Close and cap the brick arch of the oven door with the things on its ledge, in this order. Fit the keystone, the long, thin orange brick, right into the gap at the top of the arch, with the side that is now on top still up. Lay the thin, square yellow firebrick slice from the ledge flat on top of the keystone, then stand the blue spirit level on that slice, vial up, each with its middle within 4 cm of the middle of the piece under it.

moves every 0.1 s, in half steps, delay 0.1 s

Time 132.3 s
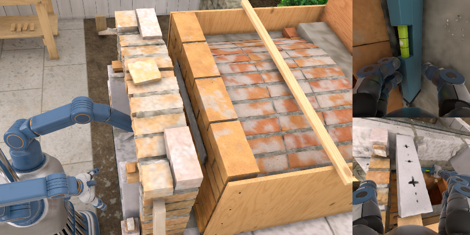C551 R452791389547581535463482591114t500428615i515571617m485571618e352744348 L521865495567573512428569486033t500528616i515472618m485472618e423779477

L485498497i500502499
L490500498
hold
Li500502499m500502499
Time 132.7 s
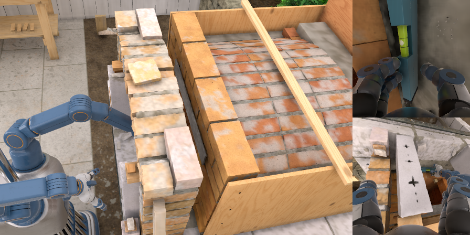C551 R452791389547581535463482591114t500428615i515571617m485571618e352744348 L519864495568573512429569486033t500528616i515473618m484473618e422777477

hold
L500500500500500500500t500497500
L500502500502500490500t500497499i500503499m500503499
L502502499503500482500t500492497i500507498m500507498
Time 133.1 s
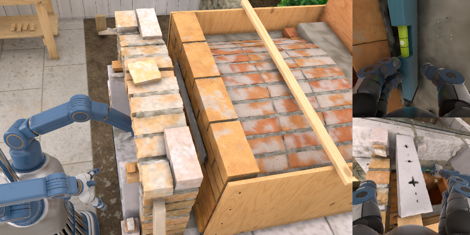C551 R452791389547581535463482591114t500428615i515571617m485571618e352744348 L519864495570570513431571487031t500526616i515473617m484473617e422777477

L500500500503500482500t500487493i500512495m500512495
L497500500503500482500t500482489i500517492m501517492
L494504499503500482500t500484490i500515492m501515492
L492508499503500485500t500491495i500510495m500510495
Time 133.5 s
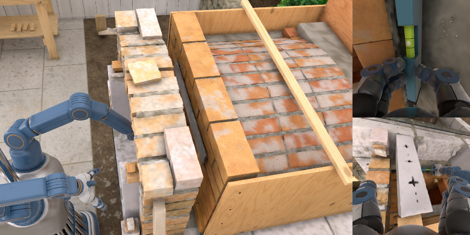C551 R452791389547581535463482591114t500428615i515571617m485571618e352744348 L518864494579559515442581489010t500514609i515482614m484482614e421777480

L494508499502500490500t500497499i500507497m500507497
Li500507496
Lt500499500i500506497m500506497
Lt500500501i500505497
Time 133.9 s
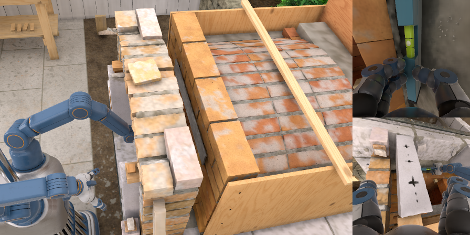C551 R452791389547581535463482591114t500428615i515571617m485571618e352744348 L517864494582555515446584490009t500513609i515481615m484482615e421777481

L503504500t500501501m500505497
Lt500504503i500502499m500502499
Lt500510505i500496501m500496501
Lt500513506i500492503m500492503
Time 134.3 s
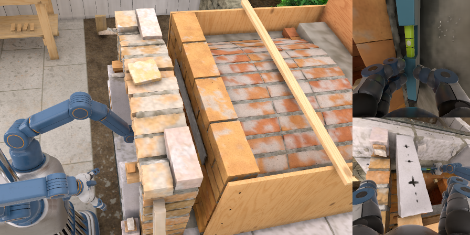C551 R452791389547581535463482591114t500428615i515571617m485571618e352744348 L518865494582556515445583490012t500516612i515482614m484482615e421777481

Lt500512505
Lt500510503
hold
Lt500504500
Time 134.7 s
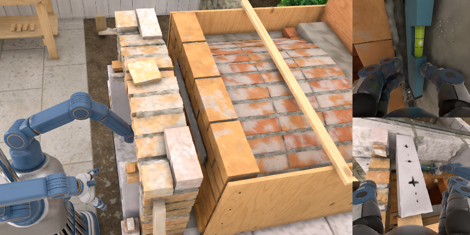C551 R452791389547581535463482591114t500428615i515571617m485571618e352744348 L518865494582556515445583490033t500530617i515474617m484474618e421778481

L500498500498500501500
L503496500499500506500
L506494501499500511500t500499500
L507492499497500513500t500498500
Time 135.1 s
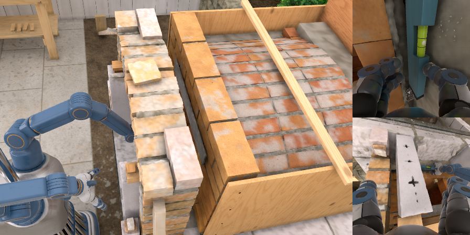C551 R452791389547581535463482591114t500428615i515571617m485571618e352744348 L519864494578560515441580489036t500532617i515474617m484474618e421777480

L507492502496500514500t500497499
L507496502497500515500t500496499
L506500501498500517500t500496499
L506502501497500518500t500496499
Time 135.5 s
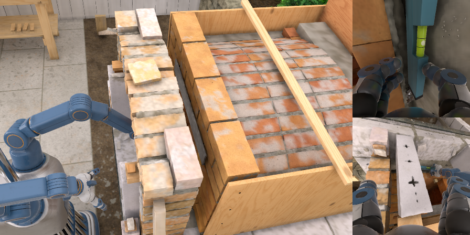C551 R452791389547581535463482591114t500428615i515571617m485571618e352744348 L520864495570570513431572487033t500529616i515474617m484474618e422778477

L506500501496500517500
L503500500498500510500t500497499
L500498500
hold
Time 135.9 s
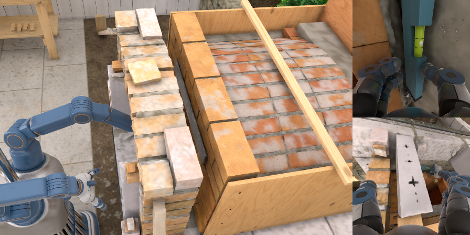C551 R452791389547581535463482591114t500428615i515571617m485571618e352744348 L521864495566574512427567486031t500528616i515474617m484474618e423779476

hold
hold
L497506500
L494514499t500499500
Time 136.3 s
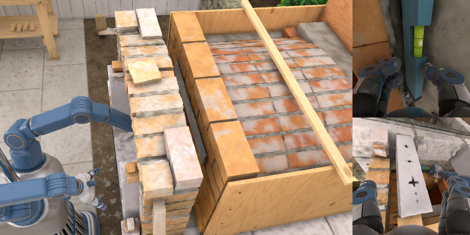C551 R452791389547581535463482591114t500428615i515571617m485571618e352744348 L521865495566574512427567486031t500527615i515474617m484474618e423779476

L493516498
L493512498
L490506498t500501500
L486498496t500503501i500497500m500497500
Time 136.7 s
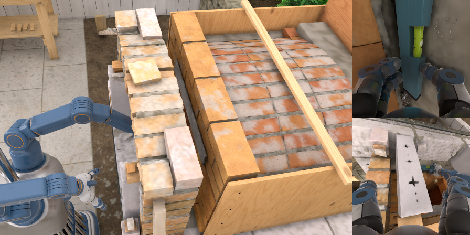C551 R452791389547581535463482591114t500428615i515571617m485571618e352744348 L519867494566574512427567486031t500527616i515474617m484474618e423780476

L490482490t500509501i500492500m500492500
L493468488t500514500i500486500m500486500
L496464485t500514500i500486500m500486500
L498466481497500503500
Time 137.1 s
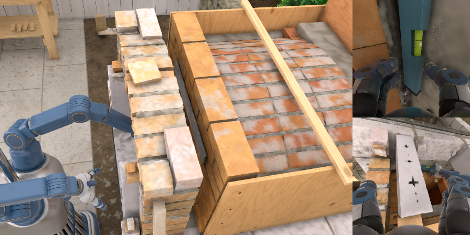C551 R452791389547581535463482591114t500428615i515571617m485571618e352744348 L518862492566574512427567486051t500537616i515464618m484464618e421775474

L503478472487502506500
L508490462476506509500
L511496457469506510500
L513498456468508511500
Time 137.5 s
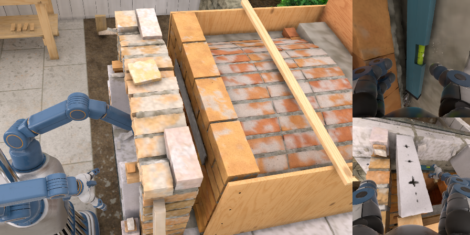C551 R452791389547581535463482591114t500428615i515571617m485571618e352744348 L519859484562579498423560478062t500543616i515459618m484459618e420775479

L513500453468508511500
L512500451466508512500
L512498451466508512500
L513500453466508509500
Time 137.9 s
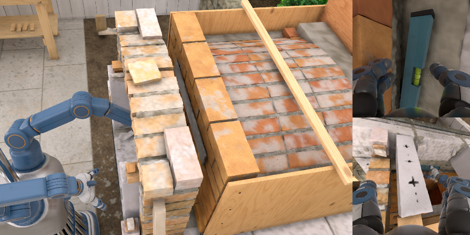C551 R452791389547581535463482591114t500428615i515571617m485571618e352744348 L522859474553581475416546470062t500543616i515458618m484458618e423782485

L513500453466508509500
L513500453466508512500
L513500453466508512500
L513500456469506510500
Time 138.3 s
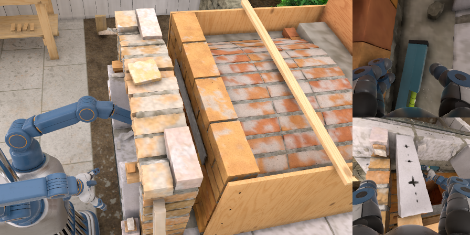C551 R452791389547581535463482591114t500428615i515571617m485571618e352744348 L525859463544576452411530465062t500543616i515458618m484458618e427794487

L507500474481504505500
hold
L499498498
hold
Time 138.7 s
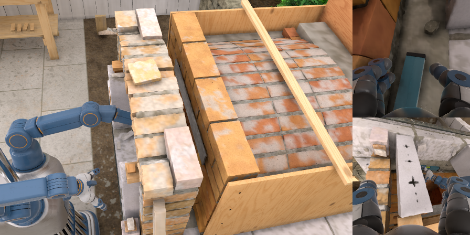C551 R452791389547581535463482591114t500428615i515571617m485571618e352744348 L526859460541572445410525465062t500543616i515458618m484458618e429799486

L500500500
L503510500
L507522502
L508526501498500501500
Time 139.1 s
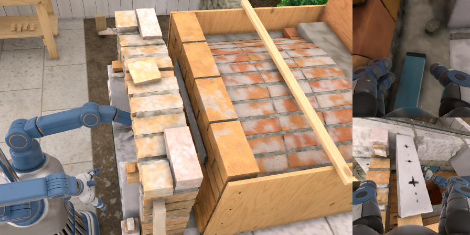C551 R452791389547581535463482591114t500428615i515571617m485571618e352744348 L527861460541572445410525465062t500543616i515458618m484458618e429802486

L508526501
L504524502
L501524502
L500524500
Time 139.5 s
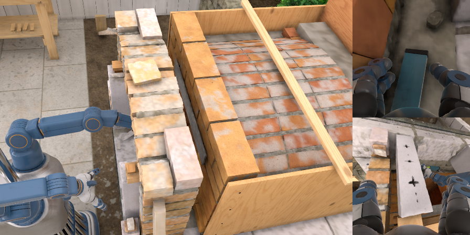C551 R452791389547581535463482591114t500428615i515571617m485571618e352744348 L528867460541572444410524465062t500543616i515458618m485459618e431808485

L500524500
L500514500
L500504500500498500500
L495504497500490500500
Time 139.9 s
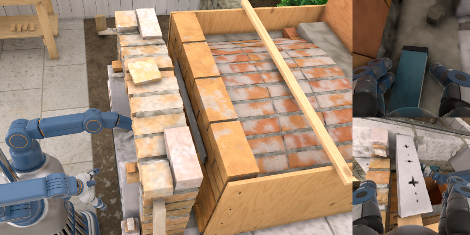C551 R452791389547581535463482591114t500428615i515571617m485571618e352744348 L528869460541572444410524464062t500543616i515458618m485458618e431810485

L488504495502484499500
L482504491502480499500m500500499
L478504489500480500500
L480504491500480500500t500504500
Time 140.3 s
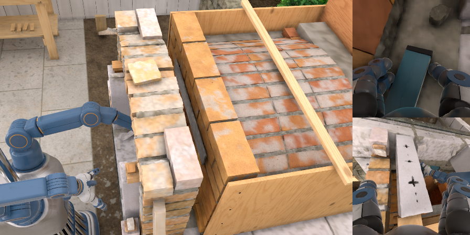C551 R452791389547581535463482591114t500428615i515571617m485571618e352744348 L525870459549572451416524452060t500540616i515458618m485457617e428798488

L481504492500480500500m500501500
L480504491501480502500m500503500
L480502491501480502500t500505501
L485502494t500505501
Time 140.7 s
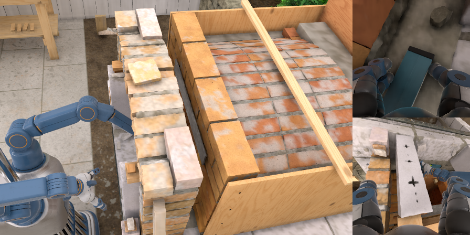C551 R452791389547581535463482591114t500428615i515571617m485571618e352744348 L521869458556572459424524439062t500542615i515458618m485456617e425790488

L493504498500496500500t500505501m500504500
hold
hold
Lm499504499
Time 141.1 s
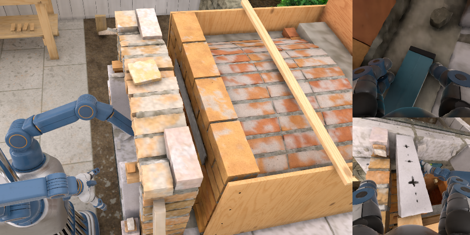C551 R452791389547581535463482591114t500428615i515571617m485571618e352744348 L521869458557572459425524438063t500543616i515458618m486458618e425789488

L497504497
L492504494501496502500
L487502490500490500500m499503500
L484500490502488499500
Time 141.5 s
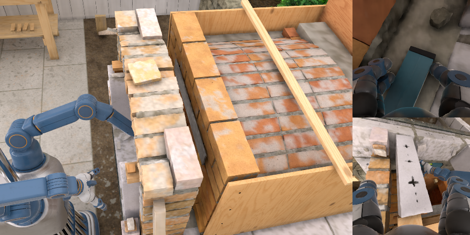C551 R452791389547581535463482591114t500428615i515571617m485571618e352744348 L519869457558572461427523435063t500544616i515458618m485459617e424787488

L484500493502490499500m499503500
L488500495500494500500
L495498497t500505500i500497500m499498500
L499486498501498502500t500511499i500491500m499491500
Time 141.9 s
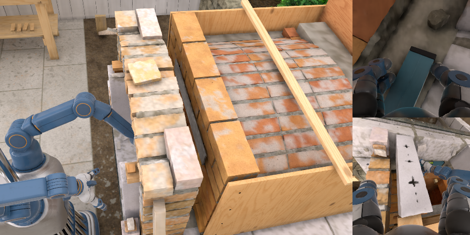C551 R452791389547581535463482591114t500428615i515571617m485571618e352744348 L517869456560572464431524432066t500547616i515457618m485459617e423785488

L500472500t500512499m499489500
L500460500t500506500
L498460504t500501500m500495500
L496468521505506503500t500497500m501498500
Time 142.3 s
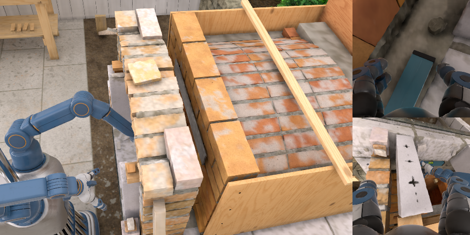C551 R452791389547581535463482591114t500428615i515571617m485571618e352744348 L517861456559573465430524432082t500555616i515450618m484449618e421779486

L492480540509512511500
L487488557514516517500e499492483
L483494571516518520500
L481496575518520522500
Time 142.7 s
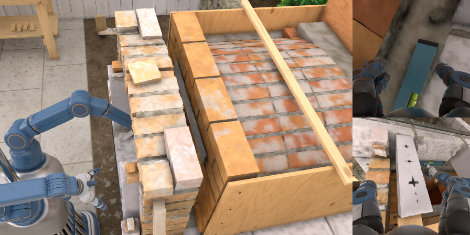C551 R452791389547581535463482591114t500428615i515571617m485571618e352744348 L514859470545583467420521444080t500552616i515450618m485449618e421778483

L481498578518520522500
L481500575518520522500
L480500573519520520500
L481498572519518520500
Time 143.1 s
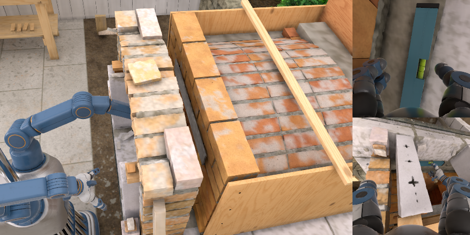C551 R452791389547581535463482591114t500428615i515571617m485571618e352744348 L510858485528592472410515458080t500552616i515450618m485449618e423783485

L481498575518518522500
L483498574518520522500
L485500570516520520500
L490500542510512512500
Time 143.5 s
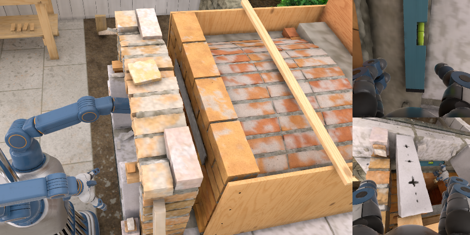C551 R452791389547581535463482591114t500428615i515571617m485571618e352744348 L507858502508598483403504474080t500552616i515450618m485449618e427797489

L495500512
hold
hold
hold
